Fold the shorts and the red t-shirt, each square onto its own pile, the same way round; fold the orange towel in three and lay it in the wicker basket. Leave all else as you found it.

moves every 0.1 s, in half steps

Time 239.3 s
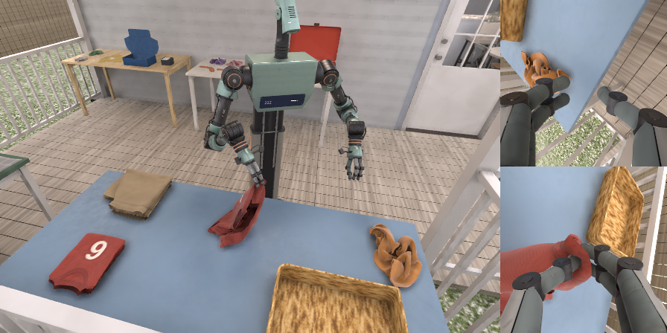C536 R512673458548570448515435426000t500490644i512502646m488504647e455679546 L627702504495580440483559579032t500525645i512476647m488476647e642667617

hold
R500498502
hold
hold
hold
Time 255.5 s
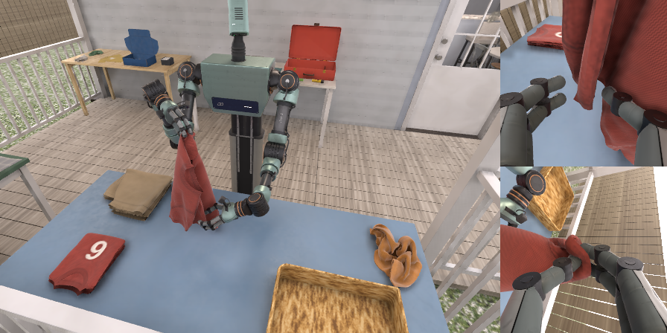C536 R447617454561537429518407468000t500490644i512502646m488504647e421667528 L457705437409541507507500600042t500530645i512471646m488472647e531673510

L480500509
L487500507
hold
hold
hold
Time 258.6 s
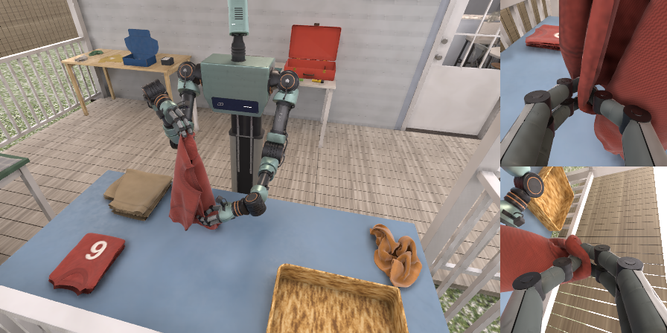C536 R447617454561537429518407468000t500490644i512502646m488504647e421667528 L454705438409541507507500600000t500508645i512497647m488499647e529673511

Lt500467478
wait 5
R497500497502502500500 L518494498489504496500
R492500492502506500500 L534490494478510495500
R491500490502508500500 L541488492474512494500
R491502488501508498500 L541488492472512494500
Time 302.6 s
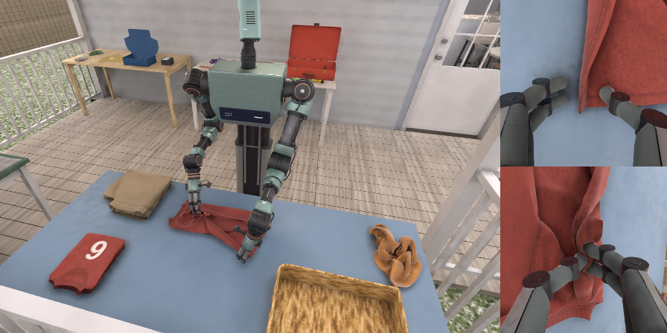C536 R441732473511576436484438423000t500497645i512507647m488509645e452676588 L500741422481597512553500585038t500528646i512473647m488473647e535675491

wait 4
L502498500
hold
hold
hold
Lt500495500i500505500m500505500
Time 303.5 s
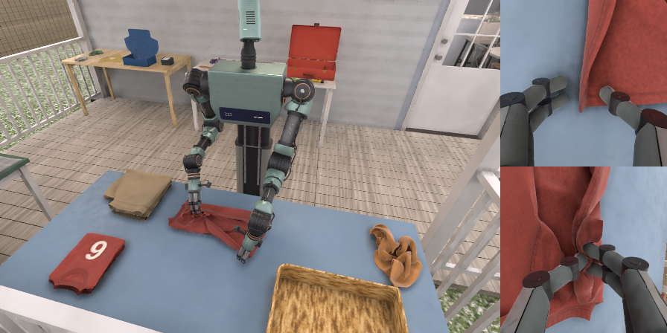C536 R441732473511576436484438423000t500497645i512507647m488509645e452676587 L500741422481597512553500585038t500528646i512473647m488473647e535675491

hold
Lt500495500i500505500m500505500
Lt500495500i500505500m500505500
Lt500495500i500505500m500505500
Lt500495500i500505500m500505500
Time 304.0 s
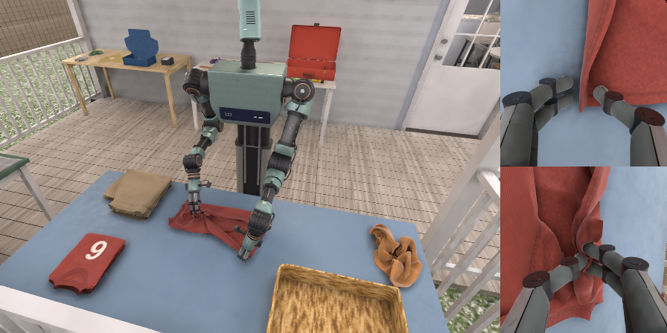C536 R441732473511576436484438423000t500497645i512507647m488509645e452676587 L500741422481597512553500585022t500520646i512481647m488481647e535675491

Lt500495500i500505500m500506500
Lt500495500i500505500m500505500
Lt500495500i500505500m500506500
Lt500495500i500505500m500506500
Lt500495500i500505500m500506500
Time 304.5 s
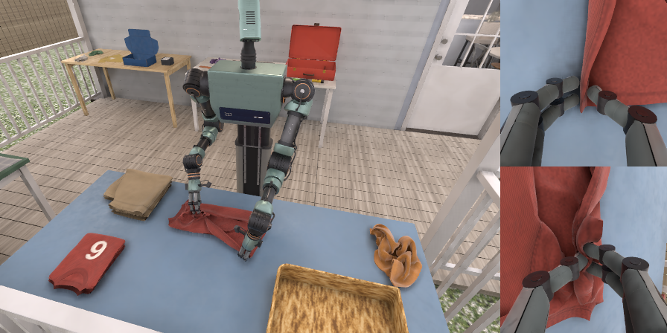C536 R441732473511576436484438423000t500497645i512507647m488509645e452676587 L500741422481597512553500585007t500512646i512487647m488489647e535675491

Lt500495500i500505500m500506500
Lt500495500i500505500m500506500
Lt500495500i500505500m500506500
Lt500495500i500506500m500506500
Lt500494500i500506500m500507499
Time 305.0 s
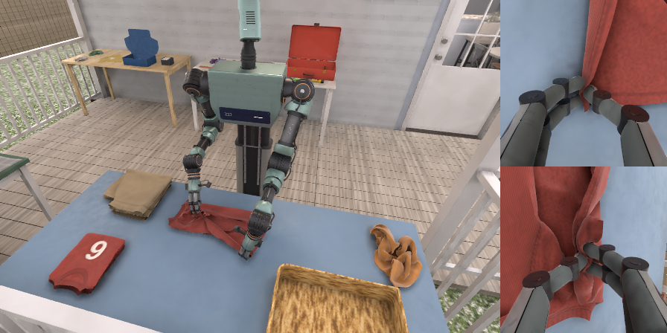C536 R441732473511576436484438423000t500497645i512507647m488509645e452676587 L500741422481597512553500585000t500508647i512493647m488494648e535675491

Lt500493499i500506499
Lt500491496i500507497m500509496
Lt500477487i500518491m500520490
Lt500467477i500527484m500529483
Lt500464474i500529482m500531481
Lt500465475i500528483
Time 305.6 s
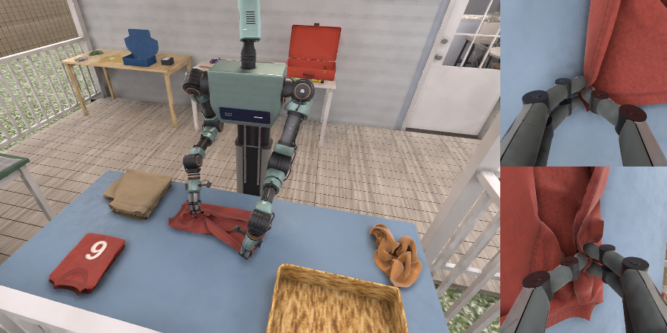C536 R441732473511576436484438423000t500497645i512507647m488509645e452676587 L500741422481597512553500585000t500505646i512496647m488496648e535675491

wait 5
L503498503
R500500502 L510488508495496503500
R500502502 L518476516488490509500
R501502504 L523472521486488511500
R501502504 L527476527484488512500
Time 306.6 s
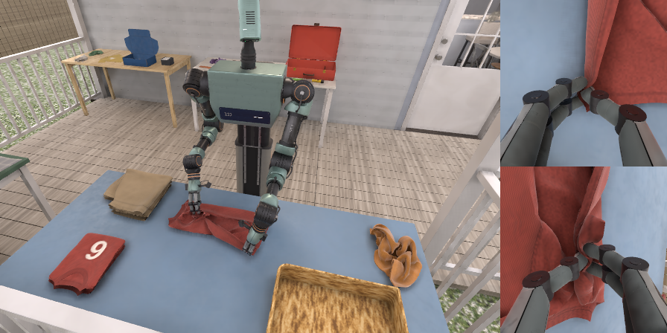C536 R440732474511576436484438423000t500497645i512507647m488509645e452676588 L504737425474597503547510588000t500505646i512496647m488496648e538679499

R501502504 L527482527484488512500
R500502502 L525486527487488513500
R500504502 L523490527487488513500
L523494527485488514500
R500502502 L521496530482488512500
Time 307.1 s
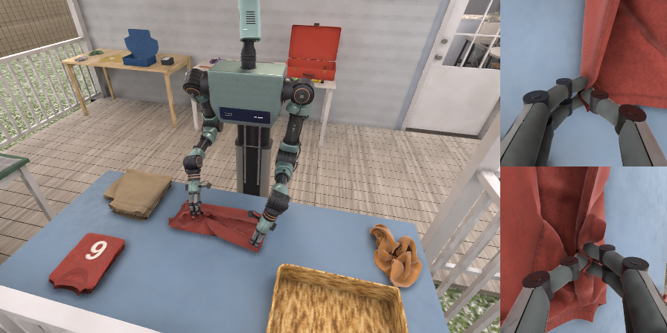C536 R440734474511576436484438423000t500497645i512507647m488509645e451676588 L509734431464592486535527590000t500505646i512497647m488497647e546685515

R500502502 L520498532482490512500
R500504502 L520502532484490512500
R500502502 L518506533484490512500
R500502502 L518508533482492512500
R500502502 L517512537482492512500
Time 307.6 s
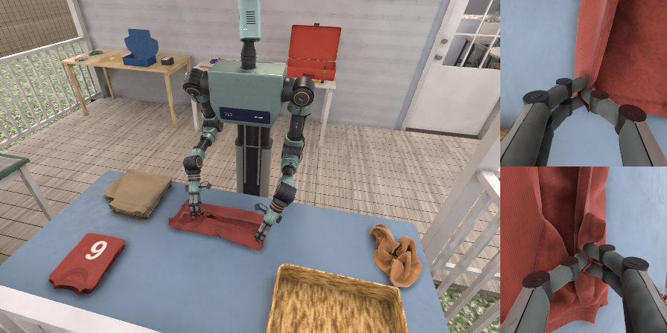C536 R441735474511576436484438423000t500497645i512507647m488509645e451676587 L514735440456585470524544587000t500505646i512497647m488497647e554686534

R500504502 L515514538482492510500
L512516534483494508500
L507510521489496507500
hold
R500500500
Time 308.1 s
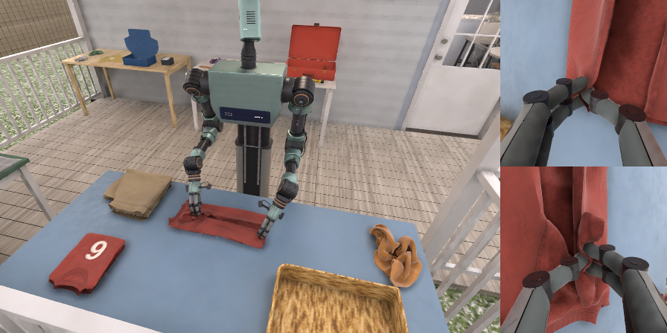C536 R441735474511576436484438423000t500497645i512507647m488509645e451676587 L516738445453579460518553583000t500505646i512497647m488497647e559683546

L500500500
hold
hold
hold
R499500494 L508500498
R495502489 L513500495
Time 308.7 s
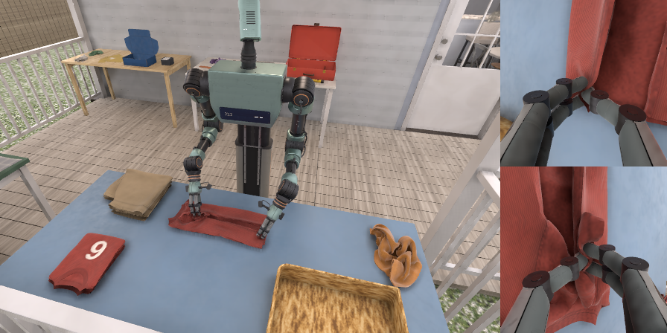C536 R440735474511576436484438423000t500497645i512507647m488509645e451676587 L517738445453579460518553583000t500505646i512497647m488497647e560683545

hold
hold
L500498500
hold
hold
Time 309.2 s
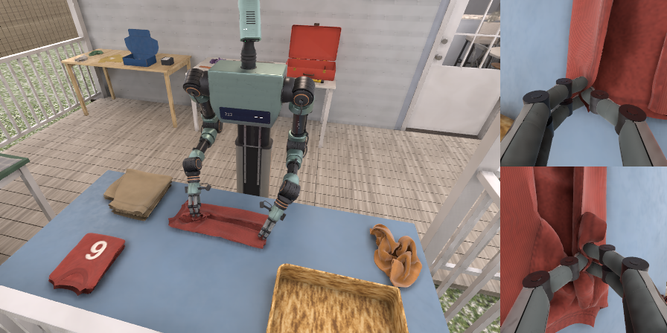C536 R440736472511576436484438423000t500497645i512507647m488509645e450677586 L518738444453579460518553583000t500505646i512497647m488497647e561684545

Rt500531477i500473484m500479489 Lt500467476m500528483
Rt500521484i500482489m500486493 Lt500476483i500518489m500519488
Rt500498496i500501497m500502499 Lt500499495i500498497m500498497
Rt500478500i500517500m500515502 Lt500517499i500482499m500482499
Rt500475501i500520501m500518503 Lt500521500i500479500m500478500
Rt500476502i500520501m500517503 Lt500522501i500479501m500478500
Rt500489501i500509501m500508501 Lt500510501i500490501m500490501
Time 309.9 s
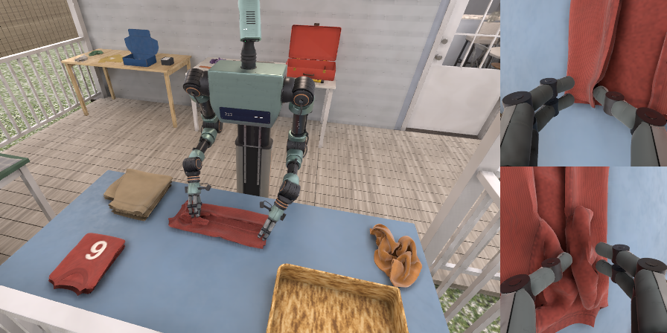C536 R440736472511576436484438423033t500475645i512524647m488524647e450677586 L518738444453579460518553583028t500523645i512479646m488479646e562684545

Rt500498500i500503500 Lt500502501i500497501
Ri500499500 Lm500501500
Rm500499500 Lt500498500
Li500501500m500501500
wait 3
R503494522502500500500 L508490506
R505486540506500499500 L517480510502500500500
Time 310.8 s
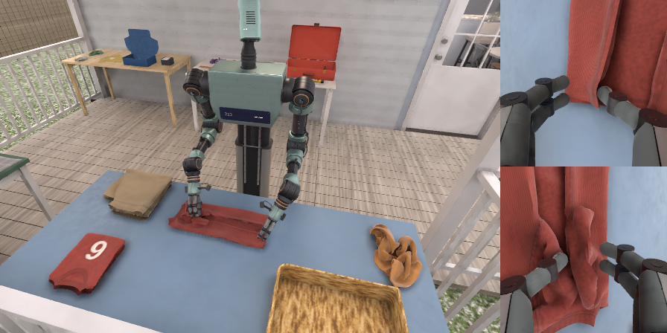C536 R440735474511577437484439423037t500472645i512527647m488526647e450676587 L518738444453579460518553583032t500525645i512476647m488476647e562683545

R501472539506500499500 L522474513
R495460522505500497500 L523472509502500500500
R486452503509498496500 L522472505504500499500
R483452490513496495500 L521472501
R483462473518492500500 L518472500501500498500
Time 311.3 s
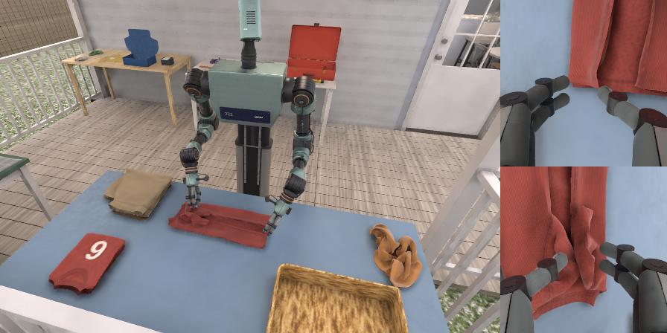C536 R438726478514581443483445418037t500472645i512527647m488526647e443675590 L524731446453580462518550584032t500525645i512476647m488476647e570682545

R483470463524486505500 L518472498501498498500
R480476458523482509500 L520472497501498496500
R478482458522480513500 L521472495499498496500
R476488458518480514500 L519472493499498496500
R474492459516480517500 L519472493499496496500
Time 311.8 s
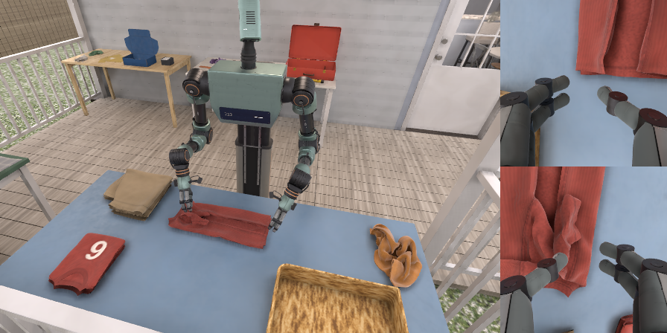C536 R433720468514591462500461408037t500472645i512527647m488526647e438684567 L529724445457582462518550585032t500525645i512476647m488476647e578681544

R474494461514478517500 L519472493497496495500
R476494460514476515500 L519472493
R481498461513476513500 L519474492499498496500
R483498461513474513500 L520472489499498496500
R487498462511474512500 L520474491497498497500
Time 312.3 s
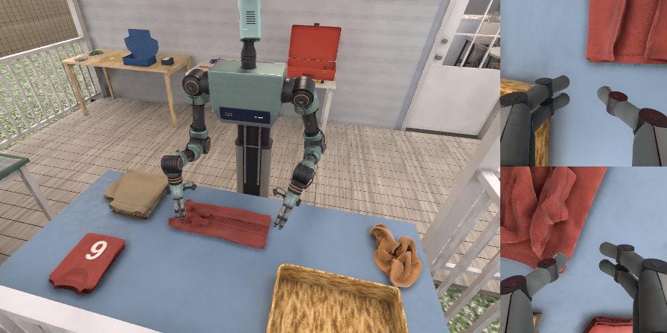C536 R427720458508597476525475406037t500472645i512527647m488526647e437686546 L534717443461583459518550585032t500525645i512476647m488476647e585680540

R491498463511474510500 L520474491495498495500
R494500466511474510500 L518474490493496496500
R496498466511472510500 L518474490493496496500
R498498467510472508500 L520476489495496497500
R501500469510472506500 L520474487495498497500
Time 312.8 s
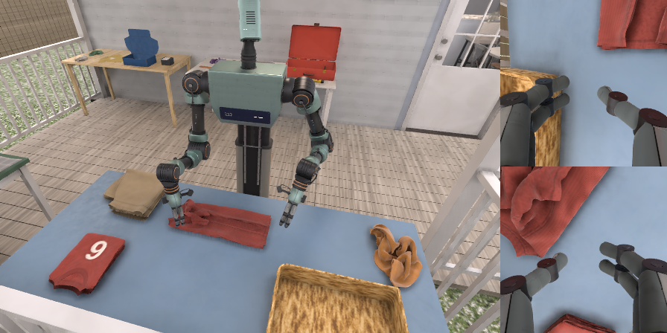C536 R425720449504599487547486413037t500472645i512527647m488526647e439684530 L539711440465582455518553583032t500525645i512476647m488476647e593676537

R503500470508472506500 L519474485493498497500
R503498470508470506500 L517476486493496496500
R506498474507470504500 L518476488495496495500
R508498473509470504500 L519476485495498497500
R509500475509470504500 L519476485495498497500
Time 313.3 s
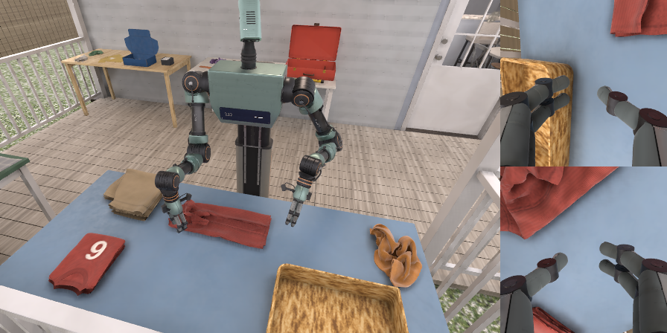C536 R427720440501600496571496430037t500472645i512527647m488526647e441680519 L545704435469581450517557580032t500525645i512476647m488476647e602672532

R509498477507472504500 L517478486495498497500
R507498486504482501500 L510484491496498499500
R501498498500494500500
hold
hold
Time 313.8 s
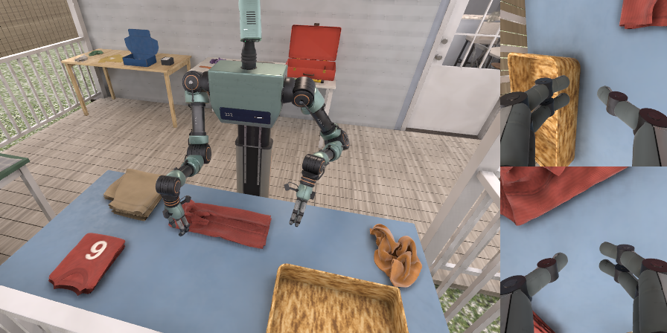C536 R428721437500600500580500440037t500472645i512527647m488526647e442678514 L547702432470580447517559579032t500525645i512476647m488476647e607669530

hold
hold
B498502504
B490507515
B478513531
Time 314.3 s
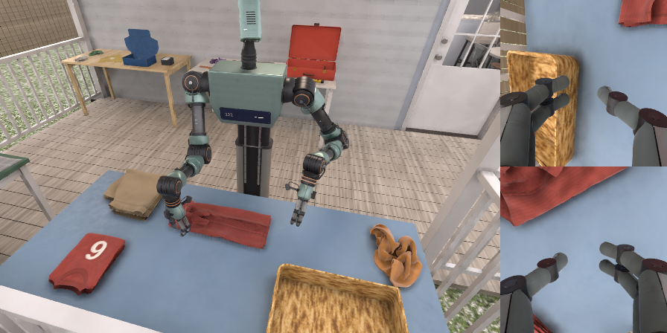C536 R431721436500600500581500441037t500472645i512527647m488526647e444678514 L550702434472580447515558580032t500525645i512476647m488476647e608669533

B466519546
R509490510 B457524559
B451528568
L505498505 B449529571
B449529572
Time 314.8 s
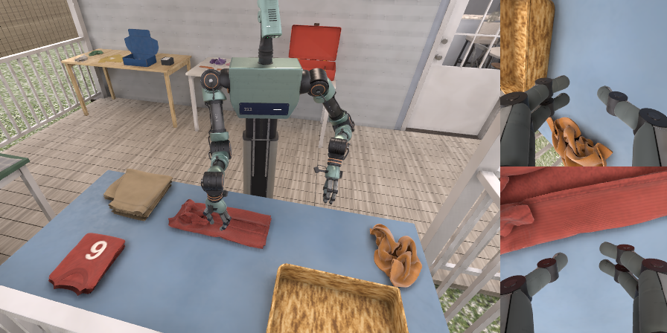C536 R474720445500600500592500460037t500472645i512527647m488526647e470678523 L591702468483580442498559581032t500525645i512476647m488476647e627668576

B451527569
B457524561
B466519548
B477513533
B489506516
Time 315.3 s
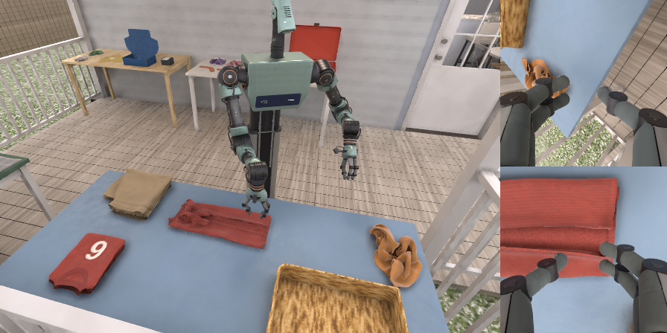C536 R511720460500600499598500479037t500472645i512527647m488526647e491678535 L621701506495579439482559579032t500525645i512476647m488476647e634669618

hold
hold
hold
hold
hold
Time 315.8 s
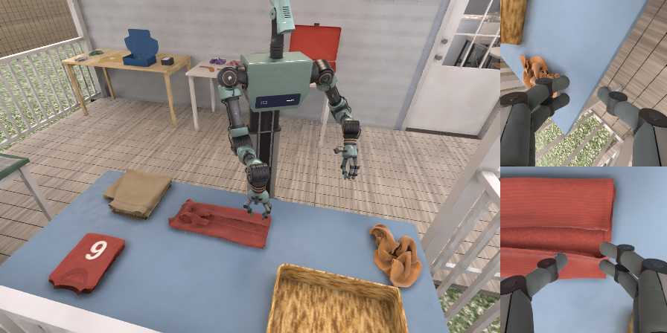C536 R512721459500600500598500479037t500472645i512527647m488526647e492678535 L621702506496580440481559579032t500525645i512476647m488476647e634669619

hold
hold
hold
hold
hold
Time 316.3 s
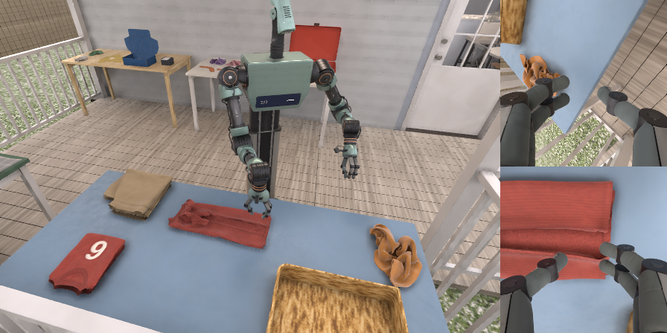C536 R512721460500600500598500479037t500472645i512527647m488526647e492678536 L622702506496580440481559579032t500525645i512476647m488476647e634669619

R510516498i500499500m500499500
R521534493500500502500t500504499i500496499m500496499
R526542490t500502500i500498500m500499500
R528542487500500502500t500504499i500497499m500496499
R526544488500500502500t500500501i500501500m500501500
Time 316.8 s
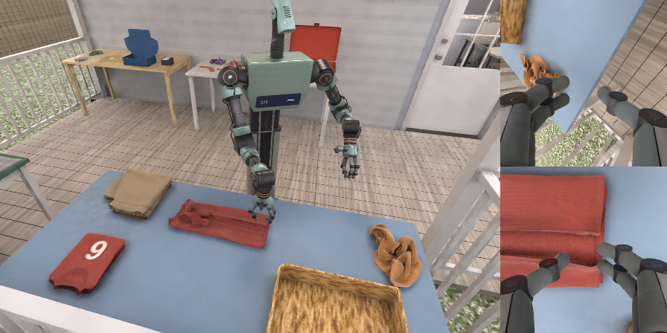C536 R517729457499600501598502479032t500475645i512524646m488524646e496676533 L622702506496580440481559579032t500525645i512476647m488476647e634669620

R522542489500498502500
R517546492
R509546496498500500500t500499500
R503536497
R500524500
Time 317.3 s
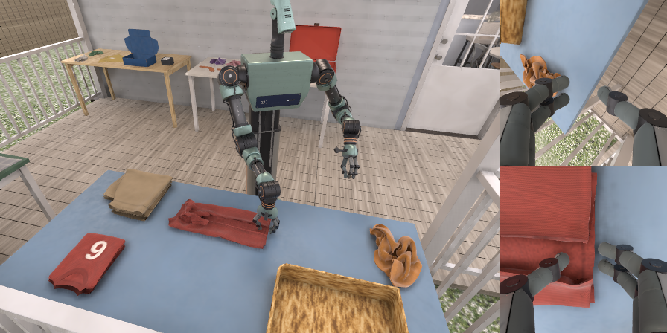C536 R521741455497600501598503480034t500474646i512525646m488525646e498673530 L622702506496580440481559579032t500525645i512476647m488476647e634669620

R498514500
R499510502
hold
hold
hold
Rt500504500i500497500m500497500
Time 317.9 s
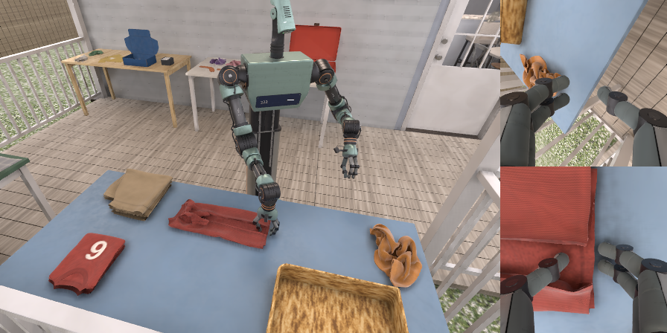C536 R521743455497600500598503480034t500474645i512525646m488524646e498673530 L622702507496580440481559579032t500525645i512476647m488476647e634669620

Rt500505500i500496500m500496500
hold
Rt500505500i500496500m500496500
Rt500505500i500496500m500496500
R499502502m500496500
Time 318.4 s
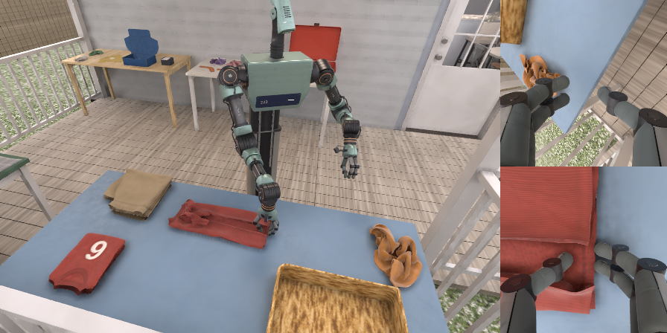C536 R521743455497600500598503480024t500479645i512520646m488520646e498673530 L622702506496580440481559579032t500525645i512476647m488476647e634669619

Rt500505500i500496500m500496500
Ri500496500m500496500
Rt500505500m500496500
Rt500505500i500496500m500496500
Ri500496500m500496500
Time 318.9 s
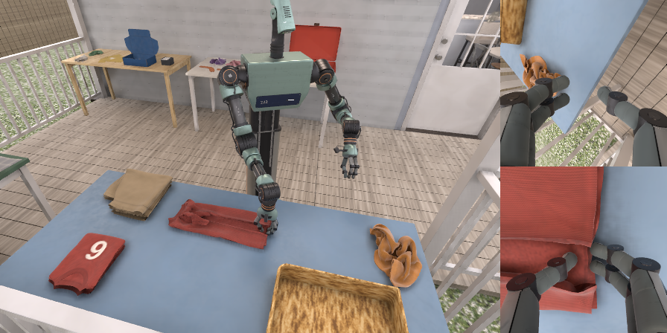C536 R521743455497600500598503480013t500484645i512515646m488514646e498673529 L622702506496580440481559579032t500525645i512476647m488476647e634669619

Rt500505500m500496500
Rt500505500i500496500m500496500
Ri500496500m500496500
Rt500500501i500496500m500496500
Rt500499500i500496500m500495500
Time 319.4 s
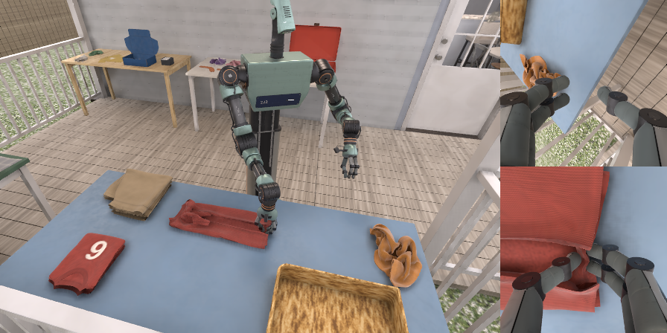C536 R521743455497600500598503480005t500488646i512510646m488510647e498673529 L622702507496580440481559579032t500525645i512476647m488476647e634669619

Ri500496500m500495500
Ri500496500m500494500
Ri500495500m500494499
Ri500495500m500493499
Ri500495500
Rt500501500i500499500m500499500
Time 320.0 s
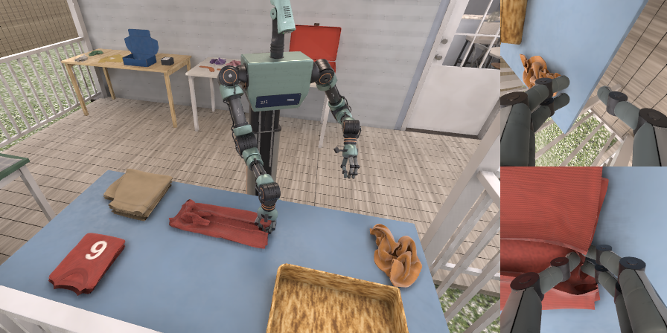C536 R521743455497600500598503480000t500487645i512505647m488503647e498673530 L622702506496580440481559579032t500525645i512476647m488476647e634669619

Rt500514495i500490495m500490495
Rt500525487i500481489m500480489
Rt500533479i500475484m500474483
hold
hold
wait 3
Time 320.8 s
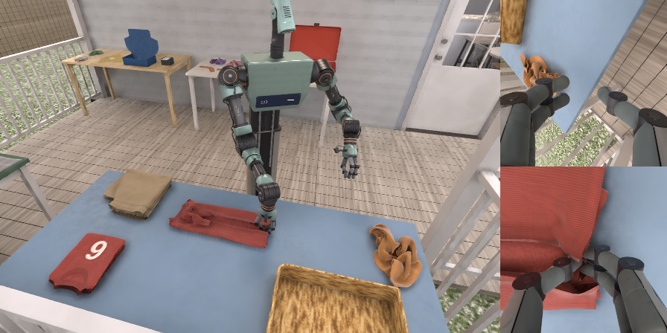C536 R521743455497600500598503480000t500490644i512502646m488501646e498673530 L622702506496580440481559579032t500525645i512476647m488476647e634669619

R489484505501500494500
R479464507500500490500
R471454509497500488500
R467454510497500486500
R465456510497500486500
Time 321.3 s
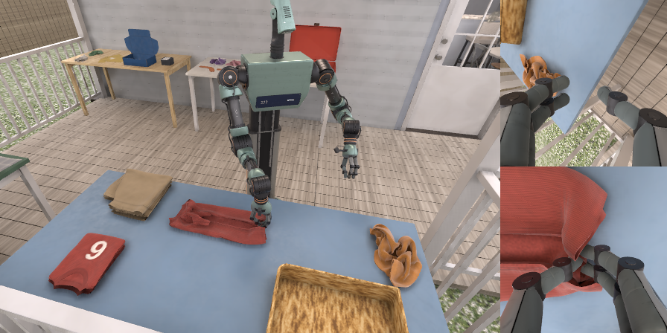C536 R516735456505600499598495480000t500490644i512502646m488501646e492677534 L622702506496580440481559579032t500525645i512476647m488476647e634669620

R461460509497500488500
R461466509497500488500
R457468510499500486500
R455470511499500486500
R453472511497500486500
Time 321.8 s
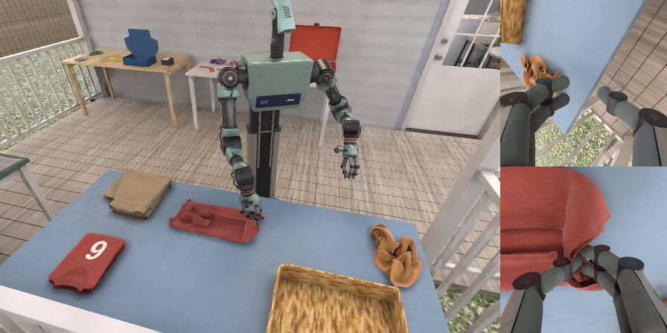C536 R505725459518598496596482480000t500490644i512502645m488501646e479680537 L622702506496580440481559579032t500525645i512476647m488476647e634669620

R451476512497500486500
R451478512499500486500
R449480512499500486500
R449482512497500486500
R448484514497500486500
